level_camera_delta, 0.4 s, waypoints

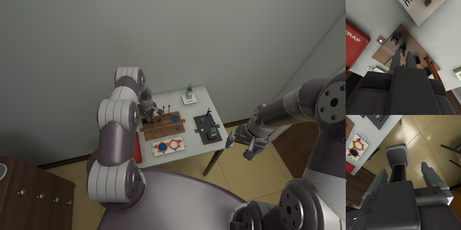R 267 619 254, 0 100 0, 96 0 -29, 94. L -141 868 548, 0 100 1, 65 -1 76, 19. Base. Camera 932, 0 84 55, 100 0 0

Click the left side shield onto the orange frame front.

R500500500 L502526499500500500500 B500500500
